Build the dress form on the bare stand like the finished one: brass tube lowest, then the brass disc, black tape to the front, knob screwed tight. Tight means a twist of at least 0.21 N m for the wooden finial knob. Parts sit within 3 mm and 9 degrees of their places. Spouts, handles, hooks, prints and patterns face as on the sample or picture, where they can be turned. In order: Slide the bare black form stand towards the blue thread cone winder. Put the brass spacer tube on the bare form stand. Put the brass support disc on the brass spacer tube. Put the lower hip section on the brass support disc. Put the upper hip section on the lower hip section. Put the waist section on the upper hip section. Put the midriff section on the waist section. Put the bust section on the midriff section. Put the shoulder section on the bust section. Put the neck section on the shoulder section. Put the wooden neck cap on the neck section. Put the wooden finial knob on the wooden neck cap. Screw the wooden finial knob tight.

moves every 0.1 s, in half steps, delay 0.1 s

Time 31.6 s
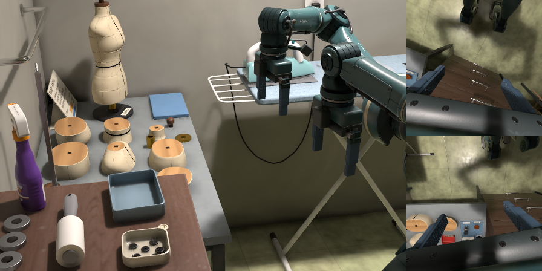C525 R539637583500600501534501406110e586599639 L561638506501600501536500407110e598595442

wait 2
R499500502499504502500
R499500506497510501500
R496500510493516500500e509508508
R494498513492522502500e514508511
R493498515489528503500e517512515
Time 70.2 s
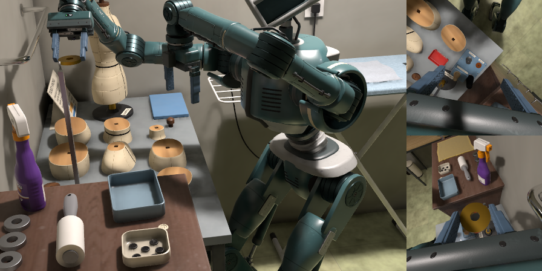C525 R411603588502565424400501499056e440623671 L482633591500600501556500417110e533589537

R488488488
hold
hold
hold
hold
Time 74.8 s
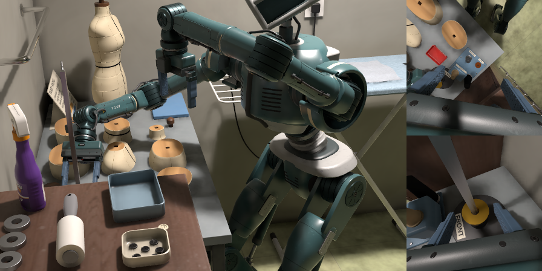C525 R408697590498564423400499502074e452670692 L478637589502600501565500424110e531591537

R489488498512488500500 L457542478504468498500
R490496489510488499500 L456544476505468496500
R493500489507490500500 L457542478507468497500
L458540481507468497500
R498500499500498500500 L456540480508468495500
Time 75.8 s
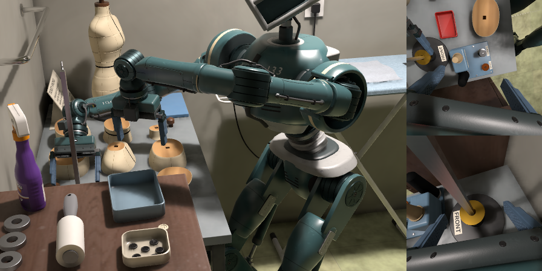C525 R405694589505570429400500492109e449666687 L454660577505599516596499473110e521607538

L484514492503488499500
L492506498
hold
hold
hold
B500499496
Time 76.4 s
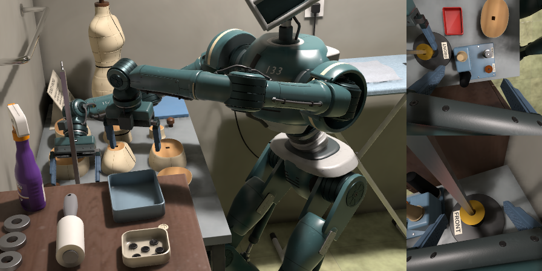C525 R405695589505570429400500492109e449666687 L451663576504598519598499480110e519610539

B502495486
B504490471
L499500502500500500500 B506484457
B507480446
B508477437
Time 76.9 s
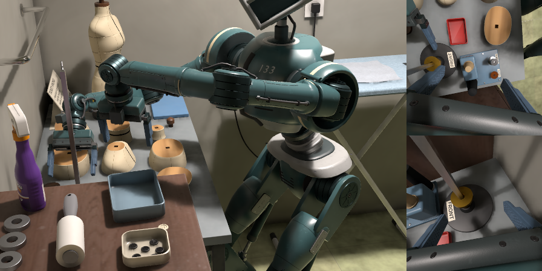C525 R399695605499570429400500501109e450666698 L443663587506598518596500472110e508610545

B508476431
B508475430
B508475432
B508477437
B507481446
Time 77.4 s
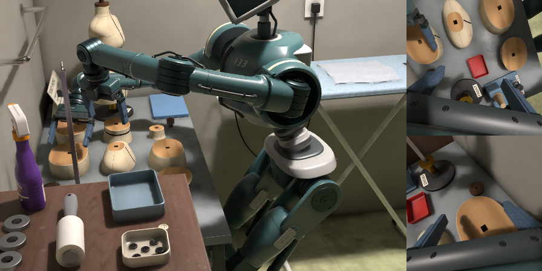C525 R386694657481570431404500526109e460666734 L425663628510598516586499449110e476610570

B505485457
B503490470
B502495485
hold
hold
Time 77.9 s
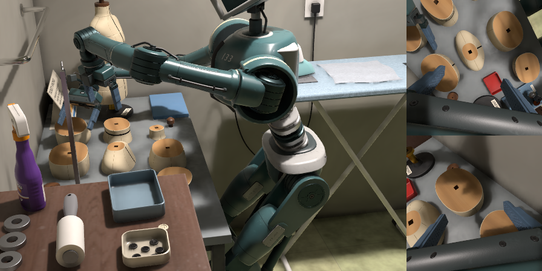C525 R385695687471570434408500540109e469666752 L419663653513598514577499437110e462610588

hold
hold
hold
hold
R499500497503496499500 L495506497500496500500
R499502494506490499500 L489512495501490498500
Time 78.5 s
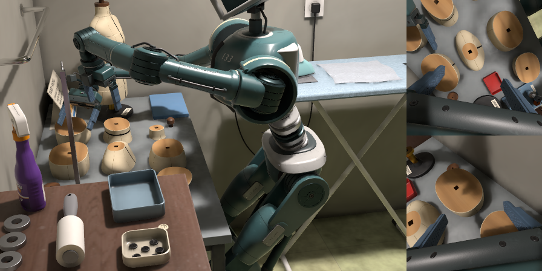C525 R385695686471570435408500540109e469666752 L419663652512598515578500437110e462610588

R496504488509482496500 L479522492504480498500
R495502485515476495500 L470532488504474498500
R496502483518472494500 L463538484504470498500
R496502483519470495500 L460540485507468497500
R494502482520468498500 L459542482507466497500
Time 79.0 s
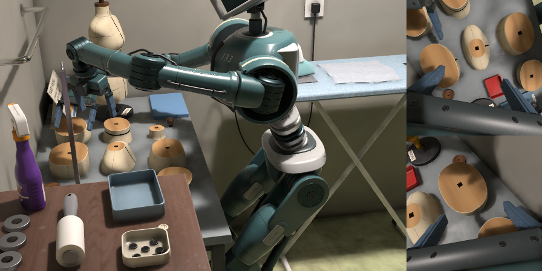C525 R384695683486578439403500522109e461662744 L413670650511598519588499453110e461614587

R494502482519468500500 L459544482506466499500
R495504485517470499500 L457546483507468500500
R497502486516474501500 L452548482507468500500
R497500489512480500500 L450550481507466500500
R497500493507488500500 L450550481507468500500
